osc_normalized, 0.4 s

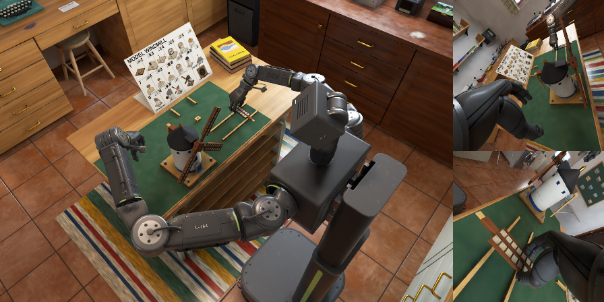R 624 -275 76, 18 -1 -98, 7 100 0, 31, tips 13 16 104, 20 60 105, 5 59 106, -8 33 49, -18 34 44. L 561 290 339, 0 0 -100, -64 77 0, 50, tips 12 -8 104, 20 -71 105, 5 -70 105, -8 -34 55, -18 -33 50. Base. Camera -146 559 1226, 43 -42 -80, -73 -68 -3

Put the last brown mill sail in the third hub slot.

[-0.152, -0.037, 0.453, 0.044, 0.105, -0.416, 0.61, 0.000, 0.000, 0.000, 0.000, 0.000, 0.000, 0.000, 0.000, 0.000, 0.000, 0.003, -0.009, 0.000, 0.000, 0.000, 0.000, -0.002, 0.001, 0.000, 0.000, 0.000, -0.24, 0.000, 0.000, 0.000, 0.000, 0.000, 0.000, 0.000, 0.000, 0.000, 0.000, 0.000, 0.000, 0.000, 0.000, 0.000, 0.000, 0.000, 0.000]
